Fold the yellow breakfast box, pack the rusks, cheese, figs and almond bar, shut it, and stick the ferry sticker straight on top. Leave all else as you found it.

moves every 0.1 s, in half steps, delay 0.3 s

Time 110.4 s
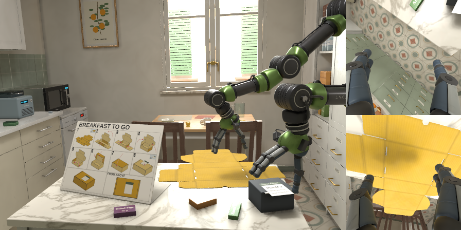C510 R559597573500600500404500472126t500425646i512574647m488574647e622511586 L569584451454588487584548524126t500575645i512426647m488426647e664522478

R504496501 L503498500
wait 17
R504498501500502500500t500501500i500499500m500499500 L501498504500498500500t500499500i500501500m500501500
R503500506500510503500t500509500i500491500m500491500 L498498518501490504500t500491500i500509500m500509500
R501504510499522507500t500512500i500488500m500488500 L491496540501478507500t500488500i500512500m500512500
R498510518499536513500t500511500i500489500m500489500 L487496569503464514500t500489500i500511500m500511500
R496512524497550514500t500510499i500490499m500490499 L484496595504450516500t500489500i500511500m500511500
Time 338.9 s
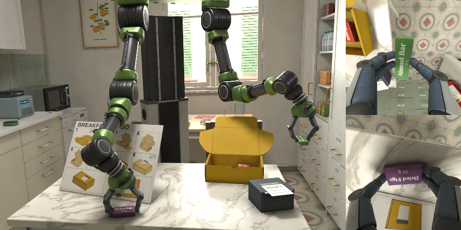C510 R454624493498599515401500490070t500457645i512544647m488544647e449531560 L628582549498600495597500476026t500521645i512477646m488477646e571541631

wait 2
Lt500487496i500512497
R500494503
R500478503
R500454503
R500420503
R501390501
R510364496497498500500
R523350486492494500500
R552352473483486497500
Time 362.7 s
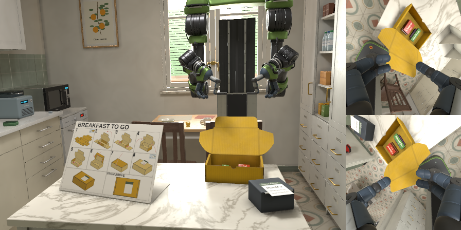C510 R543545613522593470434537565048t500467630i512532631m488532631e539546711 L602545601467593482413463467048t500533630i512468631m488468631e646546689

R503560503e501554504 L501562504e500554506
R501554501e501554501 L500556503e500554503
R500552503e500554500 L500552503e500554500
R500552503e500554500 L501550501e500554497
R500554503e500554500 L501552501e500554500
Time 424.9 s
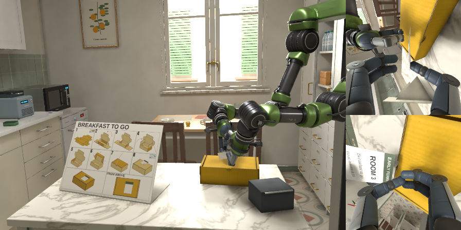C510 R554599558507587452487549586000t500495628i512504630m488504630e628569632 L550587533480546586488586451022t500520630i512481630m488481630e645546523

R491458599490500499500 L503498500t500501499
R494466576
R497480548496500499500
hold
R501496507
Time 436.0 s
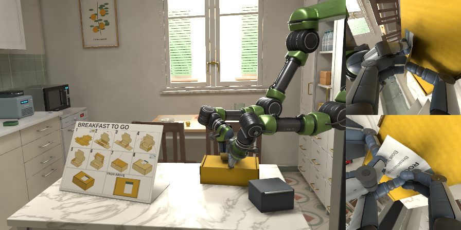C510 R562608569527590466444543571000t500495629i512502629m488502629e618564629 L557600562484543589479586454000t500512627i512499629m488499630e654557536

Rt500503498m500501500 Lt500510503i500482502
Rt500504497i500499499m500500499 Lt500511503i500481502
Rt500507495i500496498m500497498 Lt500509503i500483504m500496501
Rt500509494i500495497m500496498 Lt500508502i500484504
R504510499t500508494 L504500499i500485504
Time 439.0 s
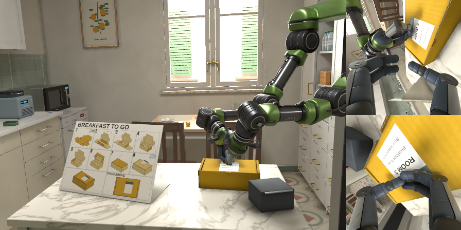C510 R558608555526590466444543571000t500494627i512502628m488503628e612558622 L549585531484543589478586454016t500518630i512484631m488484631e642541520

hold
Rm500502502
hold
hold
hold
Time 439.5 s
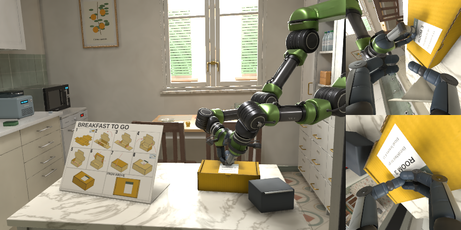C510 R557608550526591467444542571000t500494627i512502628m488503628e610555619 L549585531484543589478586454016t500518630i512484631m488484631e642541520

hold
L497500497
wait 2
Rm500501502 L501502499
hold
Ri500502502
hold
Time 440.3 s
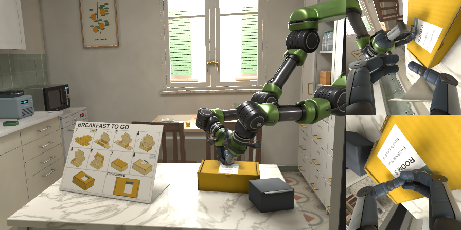C510 R557608550526591466444542571000t500494628i512502628m488503628e610555619 L548585530484543589478586454016t500518630i512484631m488484631e642540520

R506508497 L509492492t500508500i500492500m500491500
R506500497t500501500 L524480482t500516501i500484501m500483501
R504490490497502497500 L547460465t500523512i500476512m500476512
R500484480497508497500 L572438451t500519514i500480514m500480514
R497484469497514500500 L589422440
R495490463497518500500 L599414435t500505504
R496504467499518501500m500499500 L595420440t500502501
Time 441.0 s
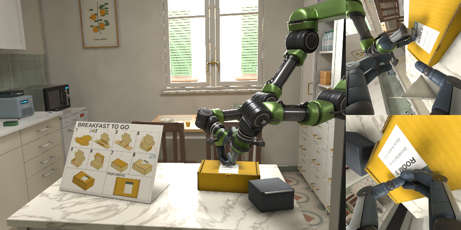C510 R557608550527590466445543572000t500494628i512504630m488504629e610556619 L552582527484544588479586454053t500536637i512465638m488465638e645543519

R497516480500512500500t500501500 L581434451t500501501
R499522493i500499500 L557454464
R500520500 L531474480
R501512501
R501500501
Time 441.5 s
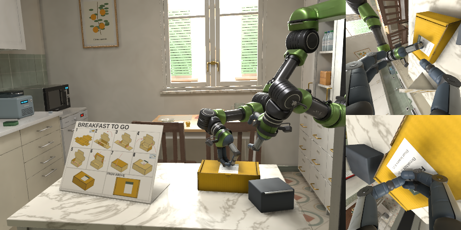C510 R556608543523590463453544577000t500494628i512504630m488503630e611556618 L570566515483544588478586453070t500544644i512457645m488457645e655552515

R501492496499502499500
R499484487499506499500
R497484477499512499500
R496490470500516500500
R497504475499514501500
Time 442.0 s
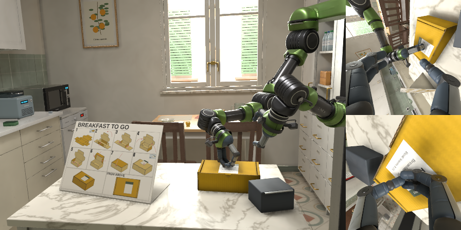C510 R556608543523590463454543577000t500494628i512503630m488503629e611555618 L572564513484543589478586454070t500544644i512457645m488457645e656552513

R499516484
R500522494
R500520500500502500500
R501512501
R503502500
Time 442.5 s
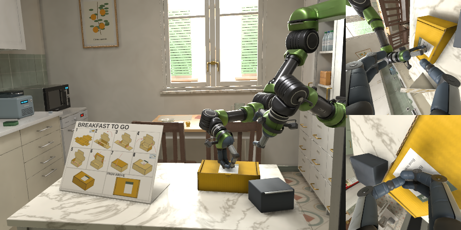C510 R554608538519590461460544581000t500494628i512503630m488503630e612555616 L573564513484543589478586454070t500544644i512457645m488457645e656552513

R501492496499502499500
R499484487499506499500
R496484479499512499500
R496492473500516500500
R497504475499514501500t500502500
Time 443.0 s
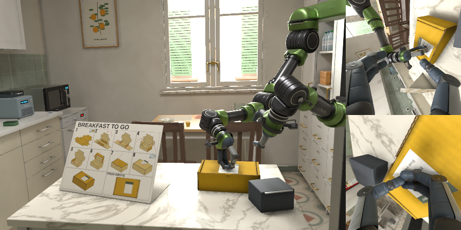C510 R554608537519590461461543581000t500494628i512503630m488503629e612555616 L572564513484543589478586454070t500544644i512457645m488457645e656552513

R499516484
R500520494
R500520500t500501499
R501518501
Rm500501501
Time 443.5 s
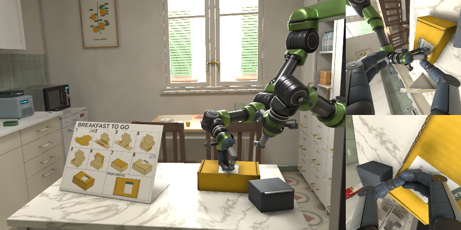C510 R553608533516590459468544584000t500495629i512503630m488503630e612555615 L573564513484543589478586454070t500544644i512457645m488457645e656552513

R503510500
R503498500
R503482500
R503464500499500499500
R504444513
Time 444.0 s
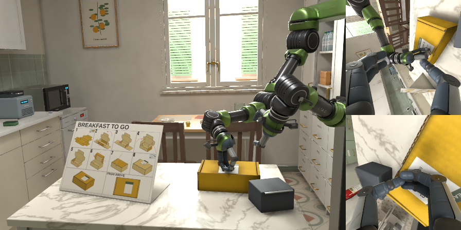C510 R553609533515590459468543584000t500494629i512502629m488502629e612555614 L573564513484543589478586454070t500544644i512457645m488457645e656552513

R507428530
R510422555
R509420578
R509424598
R508428605
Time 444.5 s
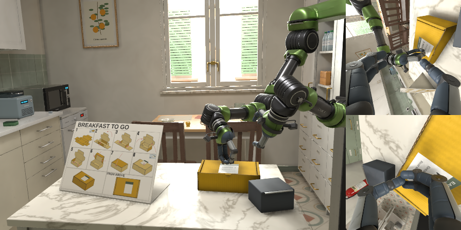C510 R553600535515590459468544584000t500495629i512503630m488503630e614557616 L572564513484543589478586454070t500544644i512457645m488457645e656552513

R509436598
R511446582
R508462557
R504478533
R503490514
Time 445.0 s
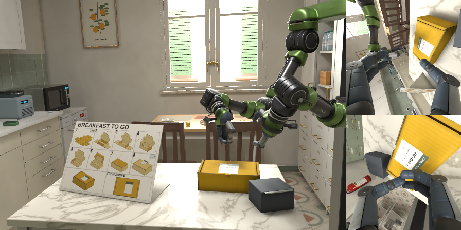C510 R555585553515590459468544584000t500495629i512503630m488503630e618562625 L572564513484543589478586454070t500544644i512457645m488457645e656552513

Rt500502500
hold
hold
Rt500501500
hold
R501500501 L503498503
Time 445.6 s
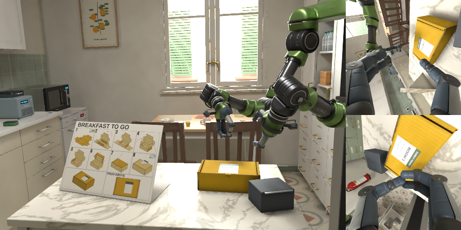C510 R555582559516590459468544584000t500495629i512504630m488504630e618563628 L572564513484543589478586454070t500544644i512457645m488457645e656552513

R500500503 L504496504
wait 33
R504490507
R507484513t500496502i500504502m500504502
R508478517t500482506i500518506m500518506
R508476520t500471508i500529508m500526508
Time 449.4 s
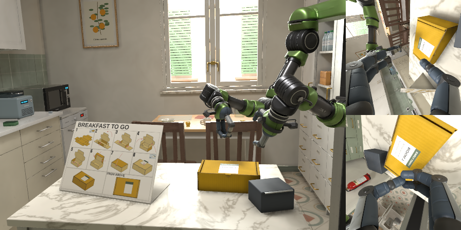C510 R555582559516590459468544584000t500495630i512504630m488504630e618563628 L573564513484543589478586454070t500544644i512457645m488457645e656552514

R508474520t500471506i500526506m500529506
R508474520i500520503
R508474520
R508474520m500505500
R508474520
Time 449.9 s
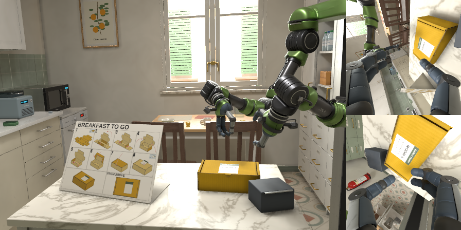C510 R556578562515590459468544584040t500470637i512527638m488527638e619564629 L573564513484543589478586454070t500544644i512457645m488457645e656552514

R508476520t500499500
R508476520
R508474520
R508474520
R508476520
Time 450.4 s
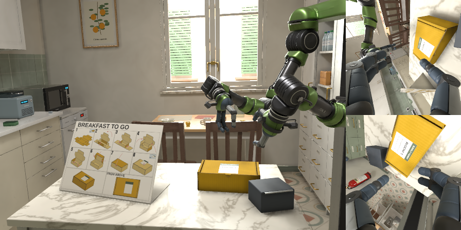C510 R557573566515590459468544584059t500461638i512537639m488538638e619564630 L573564513484543589478586454070t500544644i512457645m488457645e656552514

R507484513
R504490507
hold
hold
hold
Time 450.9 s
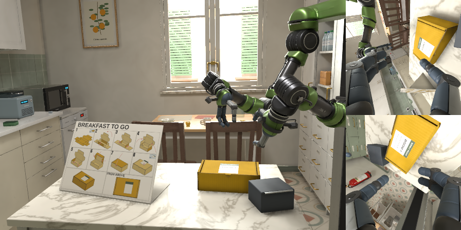C510 R559568570515590459468544584060t500461638i512538639m488538638e619564631 L573564513484543589478586454070t500544644i512457645m488457645e656552514

hold
hold
hold
hold
hold
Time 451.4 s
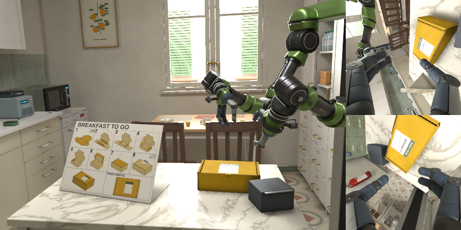C510 R559568570516590459468544584060t500461638i512538639m488538638e618564631 L573564513484543589478586454070t500544644i512457645m488457645e656552514

hold
hold
hold
hold
hold
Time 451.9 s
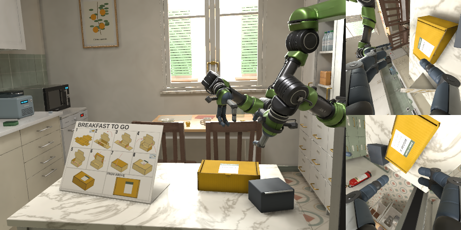C510 R559568570516590459468544584060t500461638i512538639m488538638e618564631 L573564513484543589478586454070t500544644i512457645m488457645e656552514

done
